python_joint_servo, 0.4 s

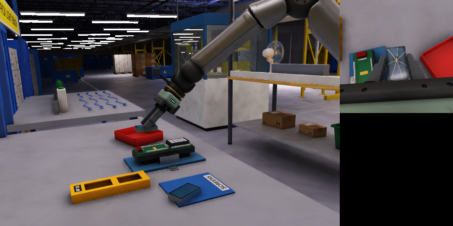R joints 47 34 -1 92 -118 -32 -89, 567 -436 950, 70 -10 -71, -14 -99 0, 39. Torso joints 448. Camera 815 393 1161, -36 -91 -20, -93 38 -4
arm.servo_j([0.828, 0.596, -0.018, 1.612, -2.059, -0.554, -1.548])
arm.gripper.move(0.039)
torso.move(0.448)

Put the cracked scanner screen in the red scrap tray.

arm.servo_j([0.849, 0.738, -0.106, 1.376, -2.123, -0.569, -1.355])
arm.gripper.move(0.035)
